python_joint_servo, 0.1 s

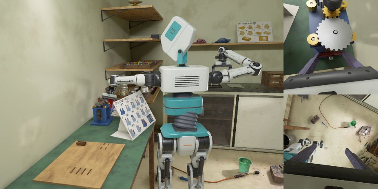R joints 170 82 -136 118 -66 115 -143, 300 -400 340, 0 0 -100, 0 -100 0, 128. L joints 81 60 -100 54 -100 95 163, 397 619 68, -40 24 -88, 23 96 16, 96. Torso joints 388. Base. Camera -1373 368 659, 97 -5 -24, -5 -100 -2
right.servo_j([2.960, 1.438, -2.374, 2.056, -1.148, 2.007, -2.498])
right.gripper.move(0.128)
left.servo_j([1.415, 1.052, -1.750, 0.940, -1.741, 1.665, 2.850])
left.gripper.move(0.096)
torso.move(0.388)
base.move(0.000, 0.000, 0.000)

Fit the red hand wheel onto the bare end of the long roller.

left.servo_j([1.415, 1.051, -1.750, 0.939, -1.741, 1.666, 2.850])
left.gripper.move(0.110)
